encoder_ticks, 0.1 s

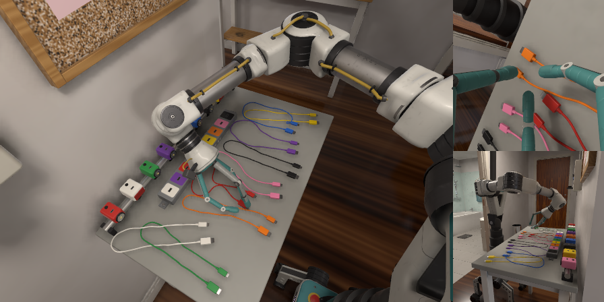R joints 99 31 -102 96 136 -95 71, 406 -71 70, -72 10 -68, 68 -9 -73, 30, tips 0 -21 200, 18 10 200, -18 10 200. Torso joints 280. Base. Camera 277 201 681, 32 -53 -79, -88 -47 -4
3172,2400,889,3144,3595,965,2853,30,0,-21,200,18,10,200,-18,10,200,280,0,0,2048

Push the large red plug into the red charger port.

3171,2401,889,3141,3593,963,2849,29,0,-22,200,18,10,200,-18,10,200,280,0,0,2048
